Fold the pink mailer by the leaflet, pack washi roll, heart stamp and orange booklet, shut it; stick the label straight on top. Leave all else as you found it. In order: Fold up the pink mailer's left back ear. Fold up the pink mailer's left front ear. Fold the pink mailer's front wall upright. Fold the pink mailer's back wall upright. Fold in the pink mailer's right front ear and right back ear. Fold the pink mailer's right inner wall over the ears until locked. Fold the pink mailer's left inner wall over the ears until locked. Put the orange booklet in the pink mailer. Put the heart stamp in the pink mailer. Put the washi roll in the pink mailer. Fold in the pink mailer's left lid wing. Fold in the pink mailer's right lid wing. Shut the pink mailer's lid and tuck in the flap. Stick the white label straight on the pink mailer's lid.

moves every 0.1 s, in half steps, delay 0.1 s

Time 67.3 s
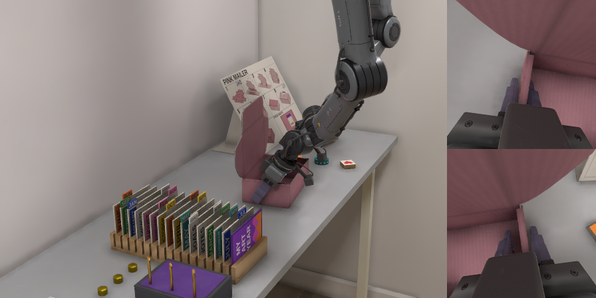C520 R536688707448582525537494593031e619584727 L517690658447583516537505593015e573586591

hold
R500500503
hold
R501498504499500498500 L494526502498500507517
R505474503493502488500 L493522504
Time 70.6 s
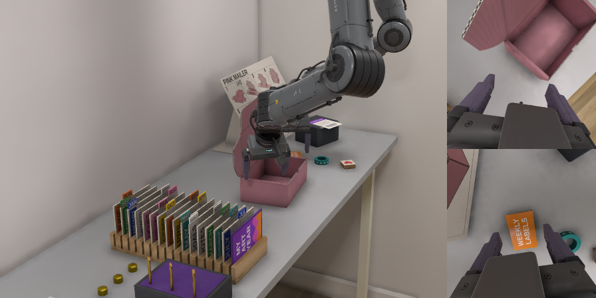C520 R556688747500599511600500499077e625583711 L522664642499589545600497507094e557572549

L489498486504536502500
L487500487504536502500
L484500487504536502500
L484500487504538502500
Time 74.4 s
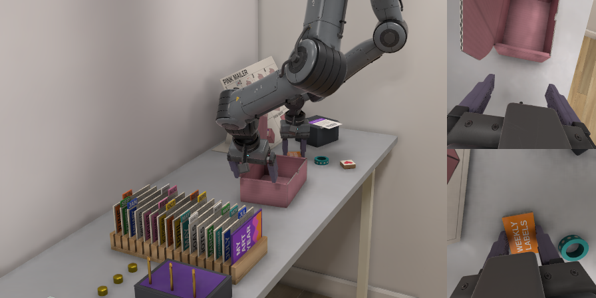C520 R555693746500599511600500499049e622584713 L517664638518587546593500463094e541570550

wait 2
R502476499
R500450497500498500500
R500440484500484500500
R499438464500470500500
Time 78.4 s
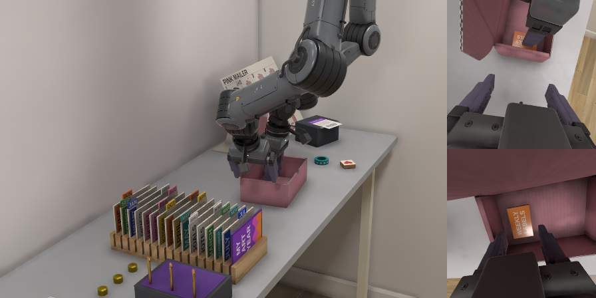C520 R531675669490599504538500593060e601587717 L517664638518587546593500463094e541570549

R540478578500488497500
R547496593500484497500
R546498594500484497500
R545498593500484497500e567476535
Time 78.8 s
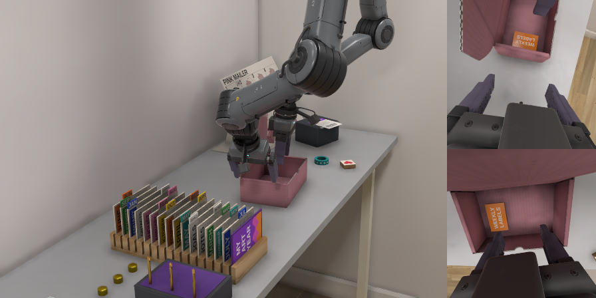C520 R539669685492600503529500596066e614585728 L517664638518587546593500463094e541570549

R545498593500484497500e564474528
R545496593500486497500e562474516
R546496591499486496500e559474509
R552500586499484496500e553474508
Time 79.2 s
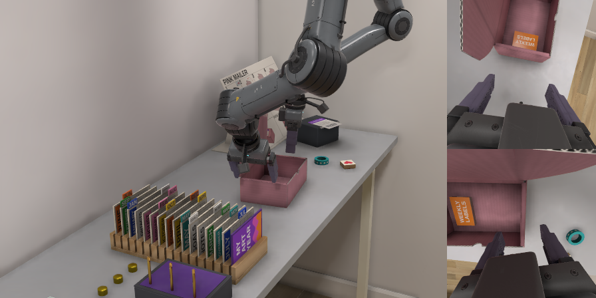C520 R551668708494600501516500599066e632577734 L517664638518587546593500463094e541570549

R559506578500484497500e548472515
R576516552500484497500
R588526526500484497500
R597532514500484497500
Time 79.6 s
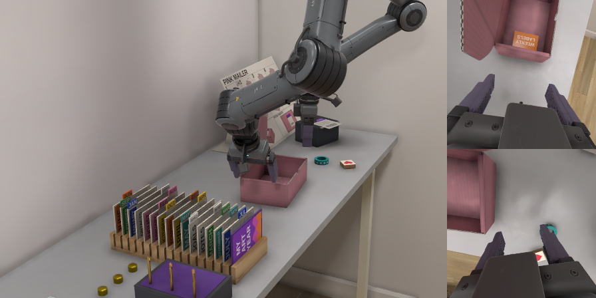C520 R564671720496600500505500600066e641572738 L517664638518587546593500463094e541570549

R598534513500486497500
R597534511499486496500
R594536511499484496500
R580546510500486497500
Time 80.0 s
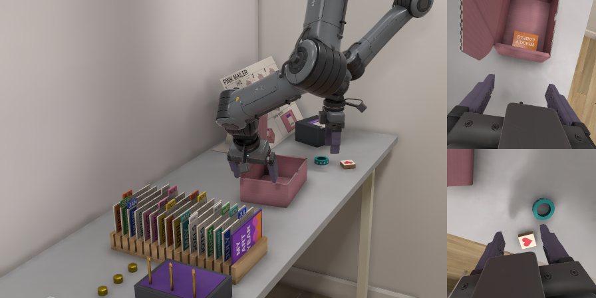C520 R588679723499600500491500600066e649562748 L517664638518587546593500463094e541570549

R563554508500490497500
R535536502
R511512501
hold
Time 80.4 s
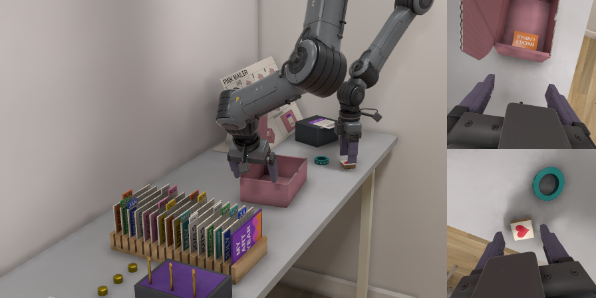C520 R597687724500600500487500599066e649562748 L517664638518587546593500463094e541570549

hold
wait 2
R498516501500498500500
R498530501500496500500
R497530500
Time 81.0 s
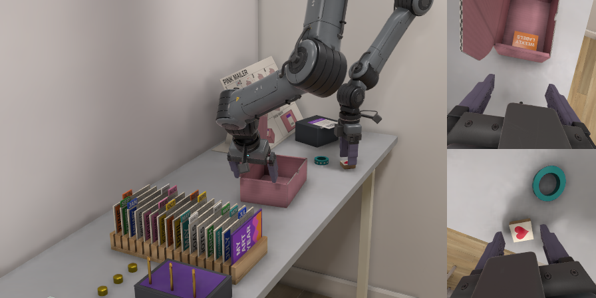C520 R597690725500600500486500599066e648562747 L517664638518587546593500463094e541570549

R500522500
R500510500
hold
hold
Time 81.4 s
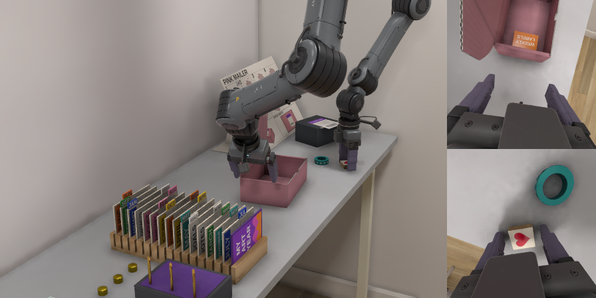C520 R597693725500600500485500599066e646565745 L517664638518587546593500463094e541570549

R500500500500500500465
hold
hold
hold
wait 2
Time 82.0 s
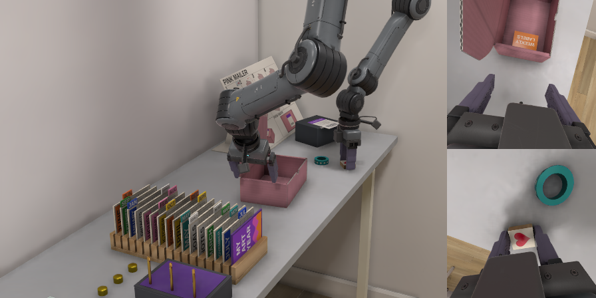C520 R597693725500600500485500599040e646565745 L517664638518587546593500463094e541570549

hold
hold
hold
R500500500500500500490
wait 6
R500474500
R497450500500498500500
R479440499500484500500
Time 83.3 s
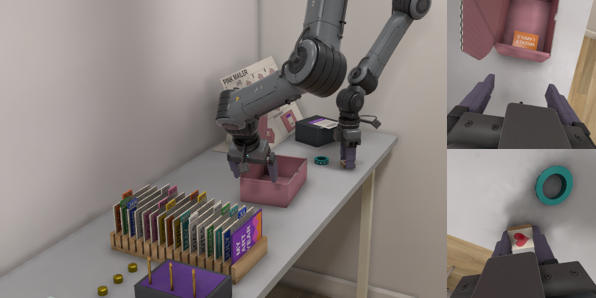C520 R597691724500600500485500599039e647564746 L516664637518587546593500463094e541570549

R454440494500470500500
R426450491500466500500
R410462488500464500500
R402468487500464500500
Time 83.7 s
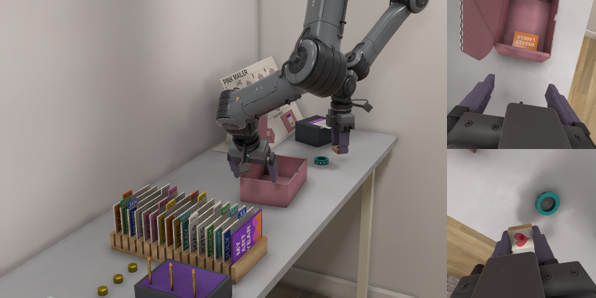C520 R585678723500600500464500593039e643563753 L517664638518587546593500463094e541570549

R402468487500464500500
R403468486500464500500
R408470482500464500500
R420478462500464500500
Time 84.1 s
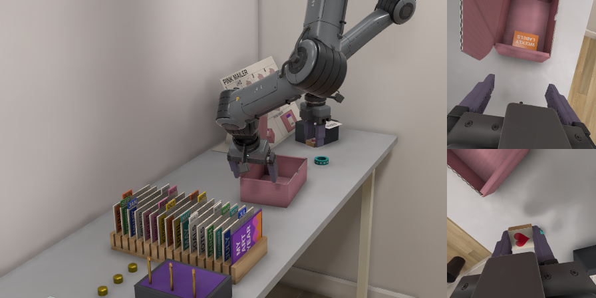C520 R563670720500600500439500579039e631572750 L517664638518587546593500463094e541570549

R437488438500464500500
R450494420500466500500
R455496410500466500500
R457498406500464500500
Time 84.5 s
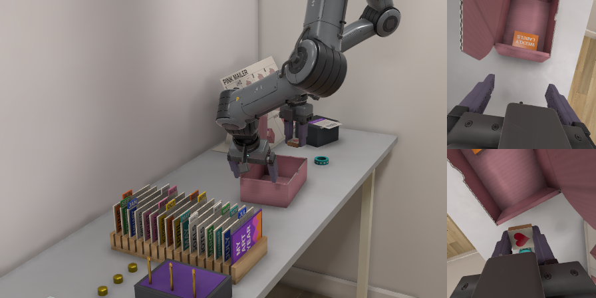C520 R551668708500600500422500563039e621578745 L517664638518587546593500463094e541570549

R457500406500466500500
R459512409499474498500
R463530417499484498500
R473556447498492501500
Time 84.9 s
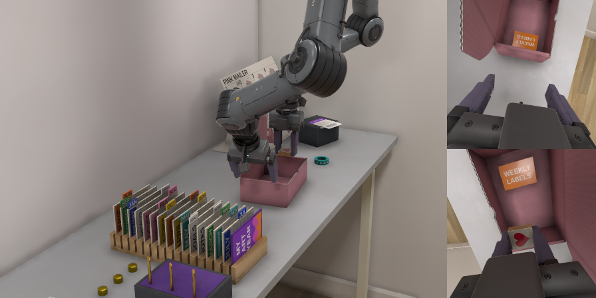C520 R541669687500600500409500542039e606584737 L517664638518587546593500463094e541570549

R485578481
R496586501
R501580502
R501556502
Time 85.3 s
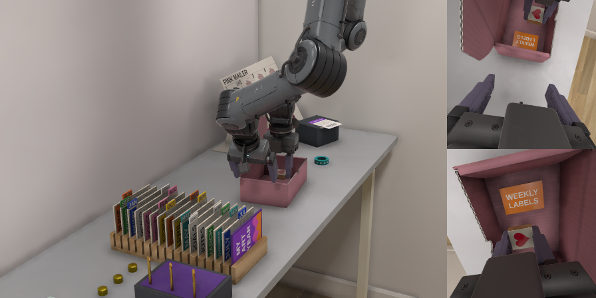C520 R537687680500600500408500538039e592585732 L517664638518587546593500463094e541570549

R500530503500500500511
R500512503
hold
hold
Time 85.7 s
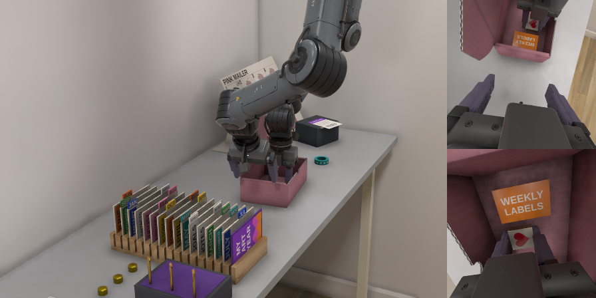C520 R537693681500600500408500538039e590585731 L517664638518587546593500463094e541570549

hold
hold
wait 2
R503456497
R505412496
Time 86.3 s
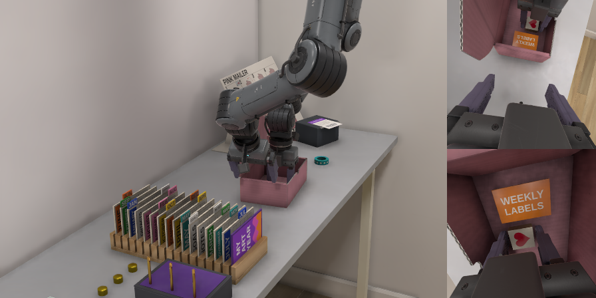C520 R537693681500600500408500538050e590585731 L517664638518587546593500463094e541570549

R508398501
R513406510500502500523
R524440542
R535478575502500499500
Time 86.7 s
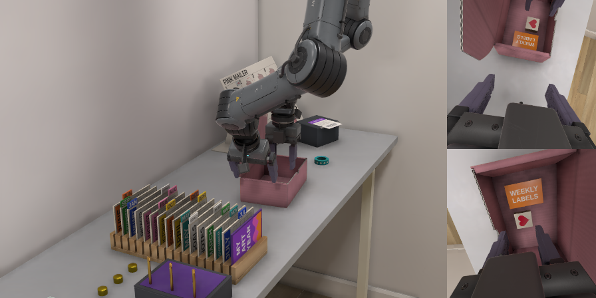C520 R539672681500600499408500539050e601585735 L517664638518587546593500463094e541570549

R539494592
R538496591
R539496589
R541496588e538464559
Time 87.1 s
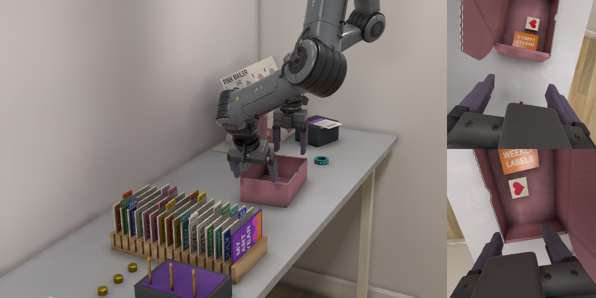C520 R548669701500600500408500539073e615578748 L517664638518587546593500463094e541570549

R542500587
R544506583
R557522570
R565536561
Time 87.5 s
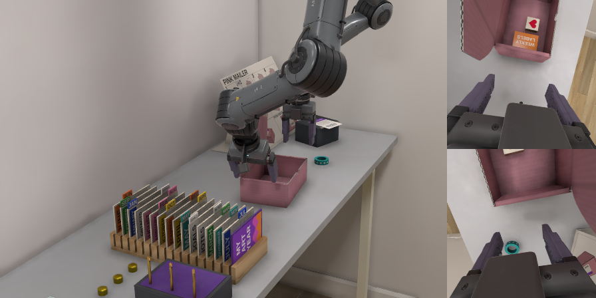C520 R557669718500600500408500539073e620571758 L517664638518587546593500463094e541570549

R570544554
R566546549
R557556541
R542562533
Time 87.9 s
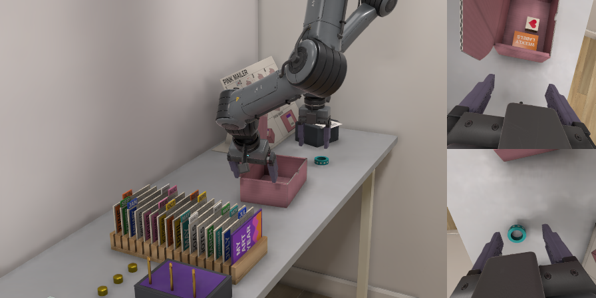C520 R571678731500600500408500539073e626563766 L517664638518587546593500463094e541570549

R524540517
R507512505
hold
hold
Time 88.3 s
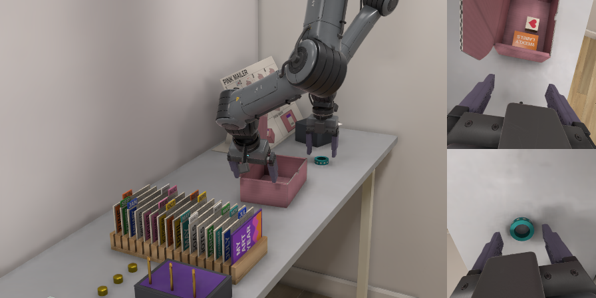C520 R577687735500600500408500539073e627564765 L517664638518587546593500463094e541570549

R500516500
R500532503
R498530501
R500522503
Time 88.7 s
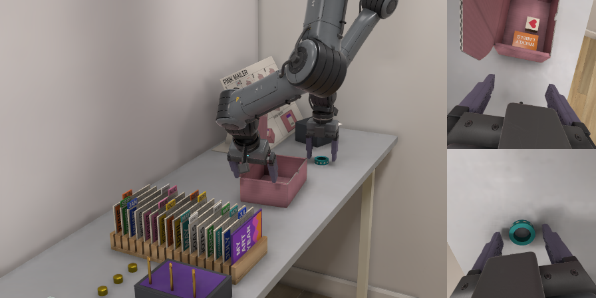C520 R577691736500600500408500539073e626566764 L517664637518587546593500463094e541570549

hold
hold
R500500500
R500500500500500500465
hold
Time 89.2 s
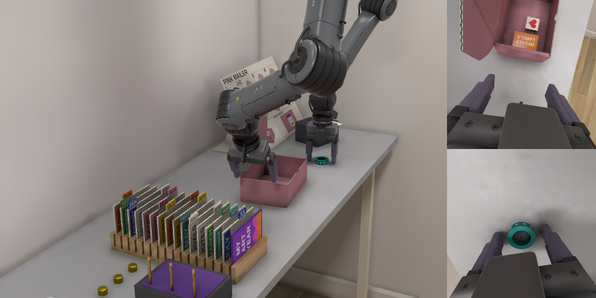C520 R577693736500600500408500539073e625567762 L517664638518587546593500463094e541570549

hold
hold
hold
hold
hold
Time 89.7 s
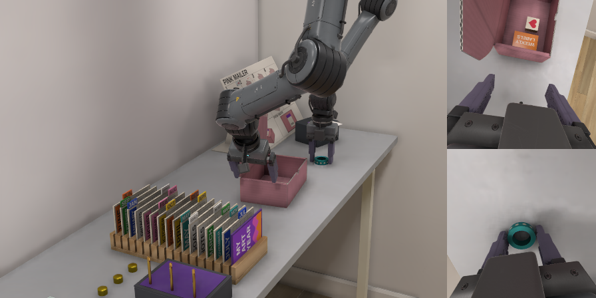C520 R577693736500600500408500539046e625567762 L517664638518587546593500463094e541570549

hold
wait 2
R500476500
R499448498
R484434490
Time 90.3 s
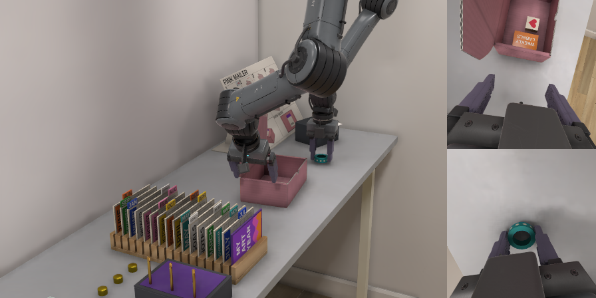C520 R577690736500600500408500539046e626566763 L517664637518587546593500463094e541570549

R463434473
R447442458
R437452451
R433458446
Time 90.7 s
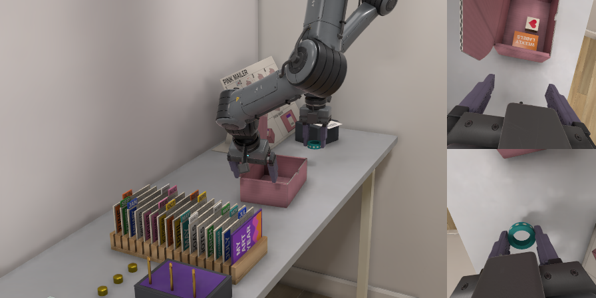C520 R569676729500600500408500539046e626563766 L517664638518587546593500463094e541570549

R432460445
R438470434
R448482424
R455492416
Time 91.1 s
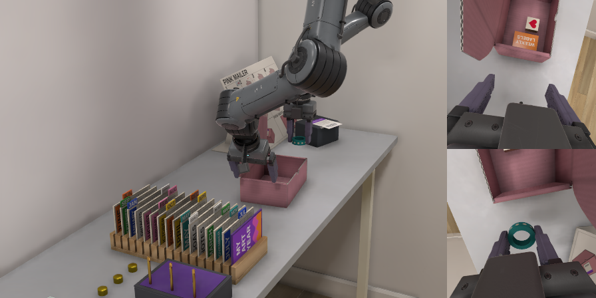C520 R553668713500600500408500539046e618574755 L517664638518587546593500463094e541570549

R456500415
R456512417
R458528426
R471556454
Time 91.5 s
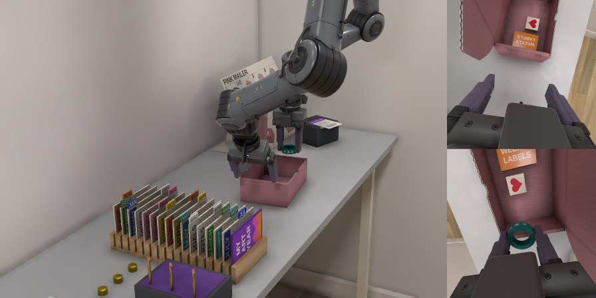C520 R545670697500600500408500539046e610580745 L517664638518587546593500463094e541570549

R485578484
R496586501
R501580502
R501556502
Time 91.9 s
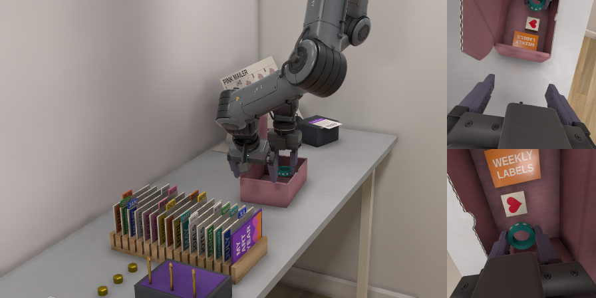C520 R542687693501600500408500539046e599583741 L517664638518587546593500463094e541570549

R500530503500500500511
R500512503
R500504500
hold
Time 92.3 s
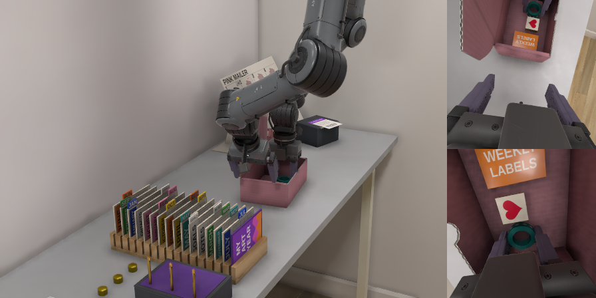C520 R542693693500600500408500539046e595584739 L517664638518587546593500463094e541570549

hold
hold
hold
hold
R501454502495500504500
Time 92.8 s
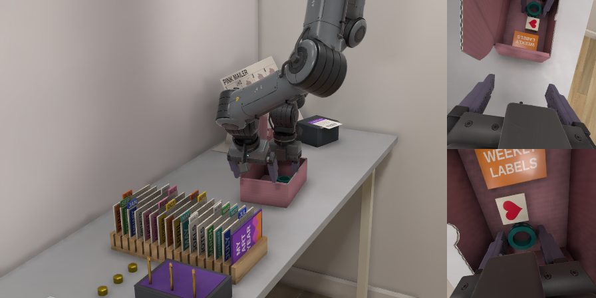C520 R542693693500600500408500539057e595584739 L517664638518587546593500463094e541570549

R501410502487500506500
R504404512479500509500
R505418519472500513523
R515446544467500514500
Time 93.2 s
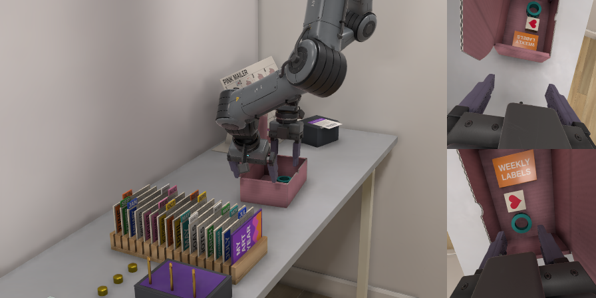C520 R542676694494599488408499539057e605581746 L517664638518587546593500463094e541570549

R523474563466500512500 L495500504
R521498558476498509500 L465502518500502500500
R510514538487500506500 L439502529
R501524517 L456498538
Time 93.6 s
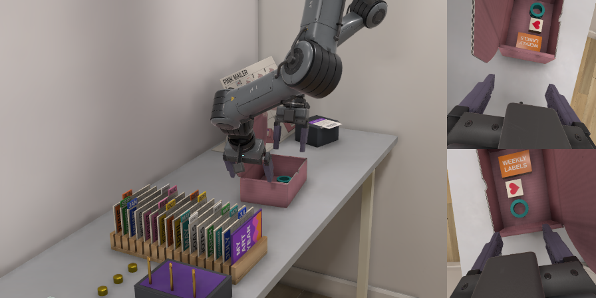C520 R546671706487594469408500538080e616572759 L512664640519587546593500462094e539571552

R502528506498500501500 L498498538
R504530499 L527502524
R500526500 L539500510
R498520501 L557500503
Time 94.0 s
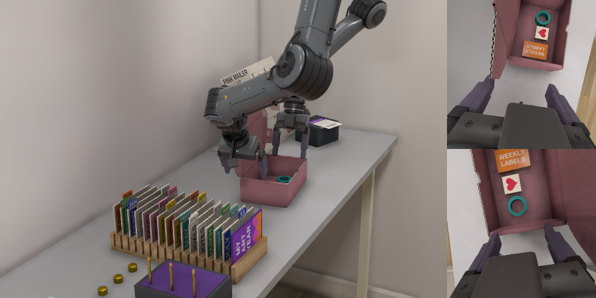C520 R546676707486593466408500539080e615572759 L513664647519587546592500462094e537574557

L569500503
L576500521
L571500543
L552498558502502499500
